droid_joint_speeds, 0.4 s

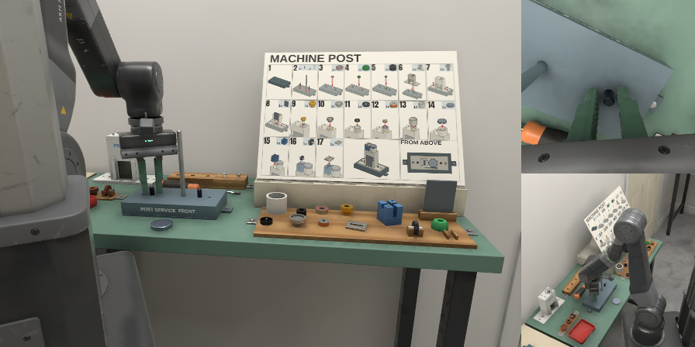R joints 26 22 119 0 40 -24, 303 -189 46, -2 1 -100, 3 100 1, 18. Torso joints 384. Camera -490 -96 303, 88 -39 -28, -40 -91 -1

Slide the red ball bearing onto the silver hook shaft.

[0.00, -0.19, -0.07, 0.00, 0.26, 0.00, 0.83, 0.000]
